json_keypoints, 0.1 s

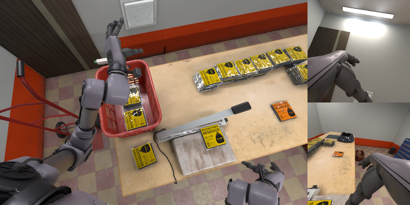R 377 -406 1103, 44 11 -89, 32 -94 5, 96, tips 15 -12 123, 26 105 124, 5 106 125, -16 106 122, -40 102 103. L 540 274 1384, 94 -2 -34, -23 -77 -60, 96, tips 15 12 123, 26 -105 124, 5 -106 125, -16 -106 122, -40 -102 103. Base. Camera 211 24 1772, 33 16 -93, 43 -90 0
{"right": {"points": [324.3, -418.5, 1209.8, 358.5, -351.0, 1100.0, 396.0, -460.6, 1105.6], "thumb": [15.0, -12.1, 123.1], "index": [25.9, 105.5, 124.4], "middle": [5.0, 106.4, 125.3], "ring": [-16.1, 106.2, 121.7], "little": [-39.7, 102.1, 103.2]}, "left": {"points": [427.3, 276.8, 1424.4, 526.5, 229.5, 1348.9, 553.6, 318.6, 1418.1], "thumb": [15.0, 12.0, 123.1], "index": [25.9, -105.4, 124.4], "middle": [5.0, -106.2, 125.3], "ring": [-16.1, -106.4, 121.7], "little": [-39.7, -102.0, 103.2]}, "base": [0.0, 0.0, 0.000]}

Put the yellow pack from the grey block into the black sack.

{"right": {"points": [323.8, -419.2, 1209.9, 358.0, -351.4, 1100.4, 395.7, -460.9, 1105.7], "thumb": [15.0, -12.0, 123.1], "index": [25.9, 105.4, 124.4], "middle": [5.0, 106.3, 125.3], "ring": [-16.1, 106.2, 121.8]}, "left": {"points": [427.3, 276.0, 1424.1, 526.8, 229.3, 1348.8, 553.5, 318.5, 1417.9]}, "base": [-20.4, -11.6, 0.102]}
